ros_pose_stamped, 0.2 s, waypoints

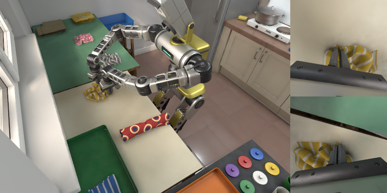R 461 -323 14, 0 0 -100, -88 -48 0, 2. L 423 -194 15, 2 -15 -99, 99 14 0, 7. Base. Camera 645 728 919, -33 -61 -72, -88 47 0
right_pose: {position: {x: 0.4614, y: -0.3231, z: 0.0137}, orientation: {x: 0.860, y: -0.511, z: 0.002, w: 0.000}}
right_gripper: {position: 0.0024}
left_pose: {position: {x: 0.4229, y: -0.1937, z: 0.0151}, orientation: {x: 0.655, y: 0.751, z: -0.053, w: 0.057}}
left_gripper: {position: 0.0070}
base: {forward: 0.0000, left: 0.0000, turn_left: 0.000}

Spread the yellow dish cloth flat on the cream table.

right_pose: {position: {x: 0.4629, y: -0.3220, z: 0.0117}, orientation: {x: 0.860, y: -0.510, z: 0.001, w: 0.000}}
right_gripper: {position: 0.0055}
left_pose: {position: {x: 0.4256, y: -0.1927, z: 0.0121}, orientation: {x: 0.654, y: 0.753, z: -0.051, w: 0.055}}
left_gripper: {position: 0.0061}
base: {forward: 0.0002, left: 0.0001, turn_left: 0.000}
